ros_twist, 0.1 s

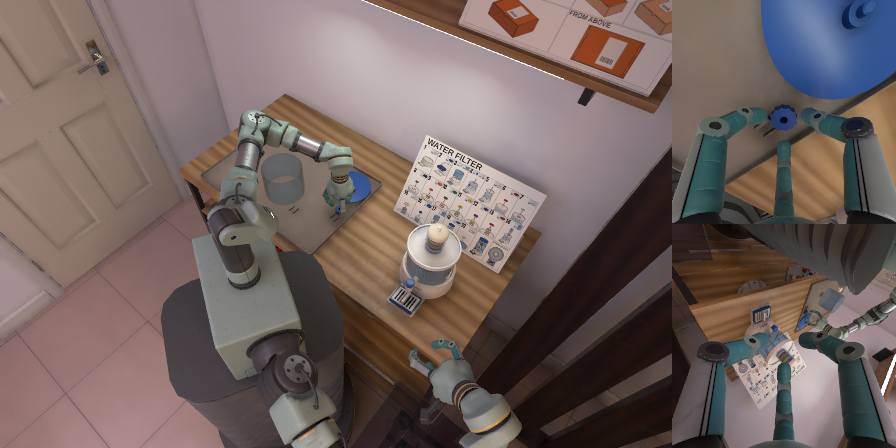R 355 -249 298, -1 77 -64, -1 64 77, 40, tips 0 -28 147, 24 14 147, -24 14 147. L 396 416 42, 0 0 -100, 94 33 0, 45, tips 0 31 147, 27 -15 146, -26 -15 146. Base. Camera 57 -494 1268, 20 55 -81, 94 -35 -2

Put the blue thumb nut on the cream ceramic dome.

right_twist: {linear: {x: 0.000, y: 0.000, z: 0.000}, angular: {x: 0.00, y: 0.00, z: 0.00}}
right_gripper: {position: 0.040}
right_thumb: {thumb_x: 0.000, thumb_y: 0.000, thumb_z: 0.000}
right_index: {index_x: 0.000, index_y: 0.000, index_z: 0.000}
right_middle: {middle_x: 0.000, middle_y: 0.000, middle_z: 0.000}
left_twist: {linear: {x: 0.000, y: -0.003, z: -0.046}, angular: {x: 0.00, y: 0.00, z: 0.00}}
left_gripper: {position: 0.045}
left_thumb: {thumb_x: 0.000, thumb_y: 0.000, thumb_z: 0.000}
left_index: {index_x: 0.000, index_y: 0.000, index_z: 0.000}
left_middle: {middle_x: 0.000, middle_y: 0.000, middle_z: 0.000}
cmd_vel: {linear: {x: 0.000, y: 0.000}, angular: {z: 0.00}}
